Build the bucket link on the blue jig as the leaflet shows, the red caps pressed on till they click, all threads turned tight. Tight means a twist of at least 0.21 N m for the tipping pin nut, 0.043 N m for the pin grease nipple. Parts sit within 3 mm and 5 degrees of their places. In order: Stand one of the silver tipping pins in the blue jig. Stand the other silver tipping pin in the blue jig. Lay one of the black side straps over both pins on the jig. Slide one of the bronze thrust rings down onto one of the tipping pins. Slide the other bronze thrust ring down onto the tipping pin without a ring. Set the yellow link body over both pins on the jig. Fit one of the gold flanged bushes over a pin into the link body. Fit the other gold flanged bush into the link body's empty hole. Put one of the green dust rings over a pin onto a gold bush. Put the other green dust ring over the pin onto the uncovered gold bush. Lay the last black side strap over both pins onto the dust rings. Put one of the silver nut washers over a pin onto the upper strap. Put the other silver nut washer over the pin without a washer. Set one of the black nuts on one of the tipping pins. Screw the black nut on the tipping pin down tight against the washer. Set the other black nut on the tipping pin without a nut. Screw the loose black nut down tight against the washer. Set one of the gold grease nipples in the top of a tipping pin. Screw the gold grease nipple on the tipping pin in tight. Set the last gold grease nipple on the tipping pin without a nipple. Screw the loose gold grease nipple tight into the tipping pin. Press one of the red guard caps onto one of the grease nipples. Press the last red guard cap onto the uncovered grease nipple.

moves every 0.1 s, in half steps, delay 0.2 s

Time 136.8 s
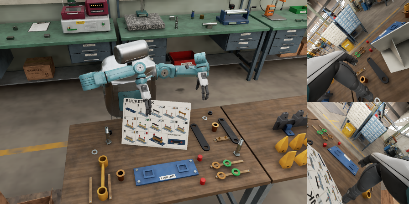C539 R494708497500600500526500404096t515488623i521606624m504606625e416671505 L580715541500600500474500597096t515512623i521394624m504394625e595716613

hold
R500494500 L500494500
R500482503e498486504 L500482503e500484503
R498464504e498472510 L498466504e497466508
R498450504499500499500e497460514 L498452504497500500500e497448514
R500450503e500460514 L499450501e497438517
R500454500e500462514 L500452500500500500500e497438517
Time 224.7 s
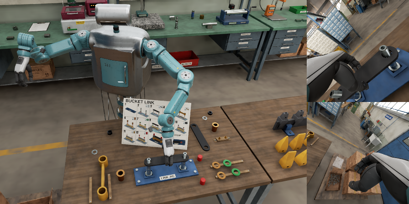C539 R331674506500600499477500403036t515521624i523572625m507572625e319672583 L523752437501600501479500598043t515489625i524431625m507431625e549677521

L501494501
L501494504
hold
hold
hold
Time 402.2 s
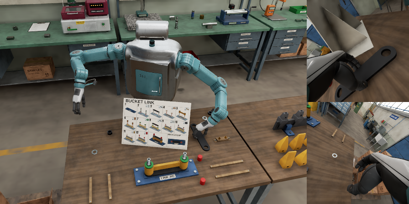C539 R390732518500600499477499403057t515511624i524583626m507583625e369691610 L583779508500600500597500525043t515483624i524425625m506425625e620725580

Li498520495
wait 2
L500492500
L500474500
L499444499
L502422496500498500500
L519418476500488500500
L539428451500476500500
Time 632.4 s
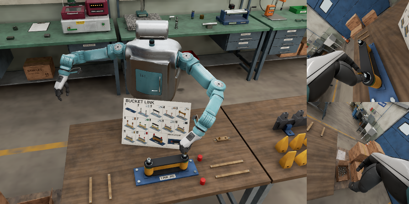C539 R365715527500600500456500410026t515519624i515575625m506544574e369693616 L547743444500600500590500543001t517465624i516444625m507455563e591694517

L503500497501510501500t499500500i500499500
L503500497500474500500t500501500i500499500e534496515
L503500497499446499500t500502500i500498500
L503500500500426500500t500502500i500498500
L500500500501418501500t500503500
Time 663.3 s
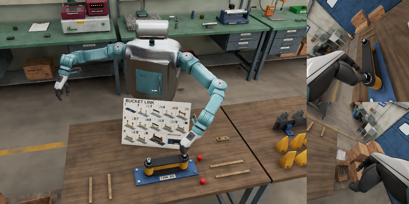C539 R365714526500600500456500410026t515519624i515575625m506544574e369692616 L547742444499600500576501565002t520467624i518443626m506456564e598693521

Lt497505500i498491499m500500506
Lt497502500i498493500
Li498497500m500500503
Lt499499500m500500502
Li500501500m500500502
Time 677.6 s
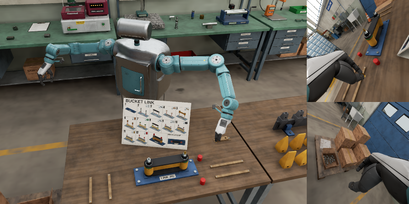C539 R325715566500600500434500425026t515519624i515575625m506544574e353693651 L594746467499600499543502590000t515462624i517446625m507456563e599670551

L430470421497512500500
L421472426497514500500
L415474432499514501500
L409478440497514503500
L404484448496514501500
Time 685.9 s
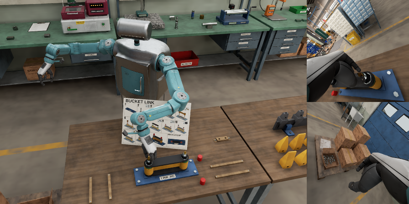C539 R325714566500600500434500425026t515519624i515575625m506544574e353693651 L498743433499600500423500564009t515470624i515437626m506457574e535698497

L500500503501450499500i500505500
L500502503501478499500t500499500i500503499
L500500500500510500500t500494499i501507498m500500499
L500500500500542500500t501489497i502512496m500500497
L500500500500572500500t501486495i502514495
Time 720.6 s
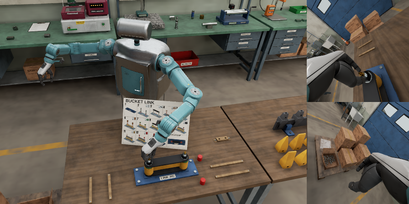C539 R325714566500600500434500425026t515519624i515575625m506544574e353693651 L498743433500600500575500566009t515471624i515436626m507456574e562694505

L500500500500474500500t500497500i500503500
L500500500500488500500t500495500i500506500e501490499
Lt500495500i501506500
Lt500495500i501506500
Lt500500499i501506500
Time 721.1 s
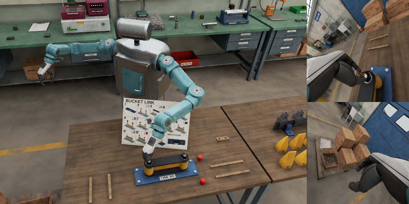C539 R325715566500600500434500425026t515519624i515575625m506544574e353693651 L498743433500600500555500584004t515467625i515440626m507456574e563693505

L499500499500502500500t500497499i500504499
Lt501491497i501508496m500500498
L500502500500502500500t501486496i502512495m500500497
L500500500500504500500t501485495i502512495m500500497
L500500500500514500500m500500497
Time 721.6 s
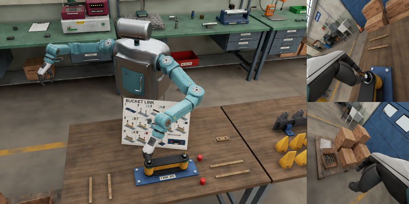C539 R325715566500600500434500425026t515519624i515575625m506544574e353693651 L498743433500600500556500583001t515466624i516444625m507456573e563693505

L500500500500526500500m500500497
L500500500500536500500t501487496m500500497
L500500500500538500500m500500497
L500500500500538500500
L500500500500540500500m500500497
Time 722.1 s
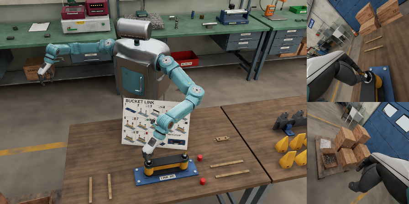C539 R325714566500600500434500425026t515519624i515575625m506544574e353693651 L498743433500600499571500570000t516465624i516444625m507456568e562694504

L499500499500540500500
L499500501500538500500t499491497i502510497
L499500501500524500500t499497499i501503499m500500501
Lt499501500i500499500
Lt499501500
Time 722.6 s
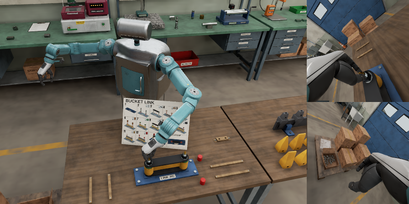C539 R325714566500600500434500425026t515519624i515575625m506544574e353693651 L498743433500600499591501543000t518465624i516443626m507456565e557695502

Lt499502500i500499500
Lt499502500i500498500
Lt499505500i499493500m500500502
Lt498505500i499493499m500501503
Lt498503500i499495500m500502504
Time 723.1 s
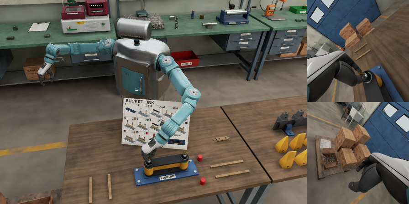C539 R325714566500600500434500425026t515519624i515575625m506544574e353693651 L498743433500600500591500541006t518469624i516440626m507456567e557695502

Lt498500500m499501504
hold
Li500501500m500500502
Lm500500502
Lm500499502
L500500500500498500500
Lm500499501
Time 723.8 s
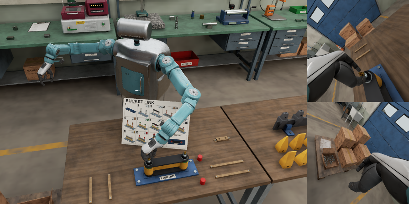C539 R325714566500600500434500425026t515519624i515575625m506544574e353693651 L498743433500600500591500541010t515471624i515435626m506458573e557695502

hold
L500500500500498500500
hold
hold
L500500500500478500500
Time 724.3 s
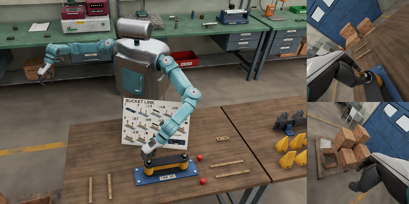C539 R325714566500600500434500425026t515519624i515575625m506544574e353693651 L498743433500600499590501543010t515471624i515435626m506457574e557695502

L500500500500452500500
L500500500500432500500
L500500500500422500500
L500500500500416500500
L500500500500414500500
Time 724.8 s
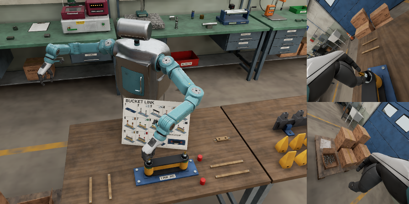C539 R325714566500600500434500425026t515519624i515575625m506544574e353693651 L498743433501600500564500577010t515471624i515435626m506457574e562694505

L499498499499412501500
L499498499499414501500
L499498499499426499500e457504481
L500500500499440499500i500501500
L500500500500456500500t500499500
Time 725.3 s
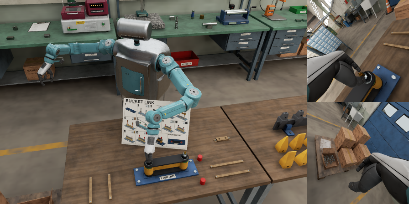C539 R325714566500600500434500425026t515519624i515575625m506544574e353693651 L498743433501600500495500600010t515471624i515435626m506457574e556695502

L501502501501472501500t500497500i501504500
Lt500495500i501506500
Li501506500
Lt499495500i500506500
Lt499500500i500506500
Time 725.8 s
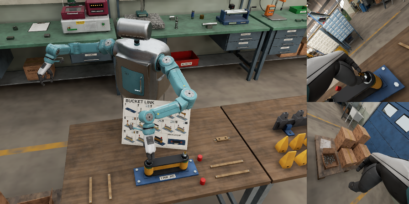C539 R325715566500600500434500425026t515519624i515575625m506544574e353692651 L499743433500600500473500596004t516467625i516441626m506457574e552696500

L500500497500502500500t500501500
Lt501493498i501506497
L500502500500502500500t501486496i502511495m500500497
L500500500500504500500t502481494i503514494
L500500500500514500500m500500497
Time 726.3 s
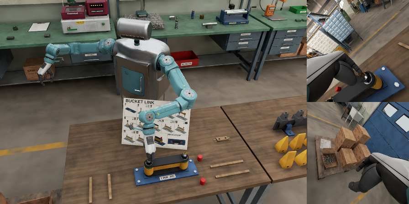C539 R325715566500600500434500425026t515519624i515575625m506544574e353692651 L499743433500600500474500596001t515467625i516445625m506457573e552696500

L500500500500526500500m500500497
L500500500500536500500m500500497
L499500499500540500500t500484494i501515494m500500497
L499500499500540500500
L500500500500538500500i502515494m500500497
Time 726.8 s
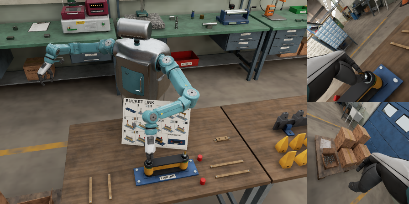C539 R325714566500600500434500425026t515519624i515575625m506544574e353692651 L499743433501600500497500600000t517465624i517444626m506456568e557695502

L500500500500540500500
L500500500501540501500
L499500499501540501500t497485495m500500497
L499500499500538500500
L500500500500540500500
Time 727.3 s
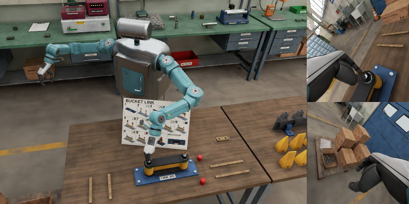C539 R325714566500600500434500425026t515519624i515575625m506544574e353692651 L498743433500600500532500595000t519465624i516444625m507456565e561694504

L501500501500540500500t496484495m500499499
L504500499500538500500
L506500497500536500500t497489496i502511496
L506500497500524500500t499497499i501504499
Lt499501500i500499500m500501500
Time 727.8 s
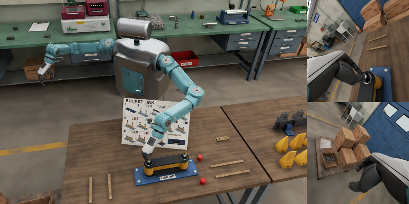C539 R325715566500600500434500425026t515519624i515575625m506544574e353692652 L498743433500600500563500578000t519464624i516445625m507455563e562694505

Lt499502500i500499500
Lt498502500i499498500
Lt498502500i499498500
L501500499t498505499i499493499m500500502
Lt497506499i499492499m500501505
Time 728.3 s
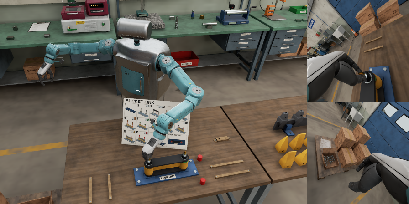C539 R325715566500600500434500425026t515519624i515575625m506544574e353692651 L498743433500600500566500575004t518468625i516442626m507456563e562694505

Lt498503500m500500504
Lt498500500i500498500m500500507
hold
Lt499499500m499500505
L500500500500498500500
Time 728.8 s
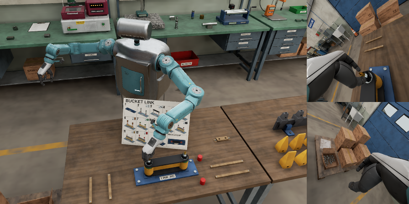C539 R325714566500600500434500425026t515519624i515575625m506544574e353692651 L498743433500600500566500575011t516472624i515435625m507457571e562694505

Lm500500502e501492499
Lm500500502
hold
hold
L500500500500510500500t500499500
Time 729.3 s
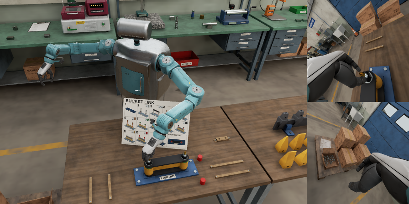C539 R325715566500600500434500425026t515519624i515575625m506544574e353693651 L498743433500600500565500576010t515472624i515435625m506457574e562693505

L500500500500520500500t500496499i500502499m500499500
L500502500500524500500t500499500i500500501
L499500501500524500500t500497500i500502500
L499500501501524499500t500500501i500499501
L500500500501520499500t500499500i500502499
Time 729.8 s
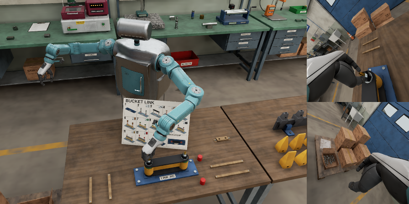C539 R325714566500600500434500425026t515519624i515575625m506544574e353693651 L498743433500600500576500565008t515469624i515436625m506456574e561693504

L500500500501512501500t501494498i501507498m500500498
Lt500496500i500504500m500501500
L500500500500502500500m500500501
L500500500t499504501i499500501
Li500503500
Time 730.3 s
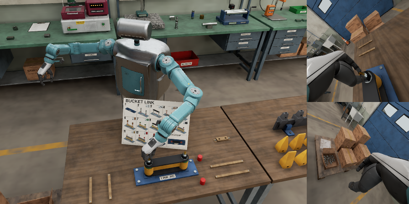C539 R325714566500600500434500425026t515519624i515575625m506544574e353693651 L498743433500600500583500556003t516466624i516440625m506457574e560694503

L500502500500502500500i501504500
Li501504500
L500500500500504500500t500498500i500501500
L500500500500512500500t501491498i501506498m500500498
L500500500500522500500t501486496i501511495m500500497
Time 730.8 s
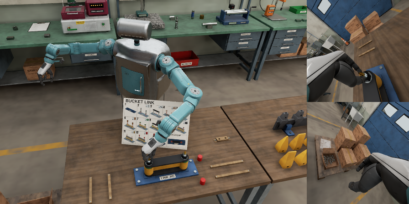C539 R325715566500600500434500425026t515519624i515575625m506544574e353693651 L498743433500600500584500555005t515470624i516443626m506456575e559694503

L501500501500528500500t501485495i502514494m500500497
L501500501500532500500m500500497
L499500501500534500500i503514495m500500497
L499498501500534500500m500500497
L499500501500532500500m500500497
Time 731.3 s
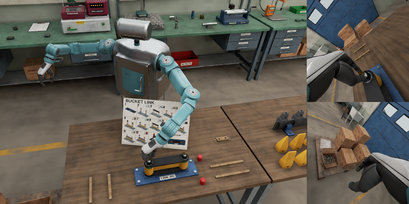C539 R325715566500600500434500425026t515519624i515575625m506544574e353693651 L498743433500600500595500532000t517465624i516443625m506456570e554695501

L500500503501528499500
L498500504501518499500t498487496m500500497
hold
L500500503m500500497
hold
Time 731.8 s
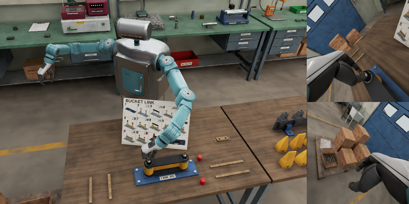C539 R325715566500600500434500425026t515519624i515575625m506544574e353693651 L498743433500600500599500513001t517466624i517443625m506456566e548695499

Lt499488496i500513495m500500497
Lt500487496i501514494m500499498
hold
L500500500
hold
L501500499
hold
